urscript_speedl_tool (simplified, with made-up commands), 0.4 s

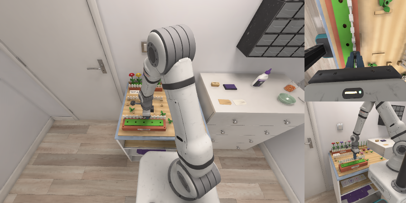R -34 689 420, 0 100 0, 2 0 100, 7. Base. Head 2 51. Camera 793, 0 78 63, 100 0 0

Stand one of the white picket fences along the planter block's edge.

speedl(in_tool([0.001, -0.123, 0.019, 0.01, 0.00, -0.01]), a=5)
rq_move(243)
set_base([0.000, 0.000, 0.000])
set_head([0.00, 0.00])
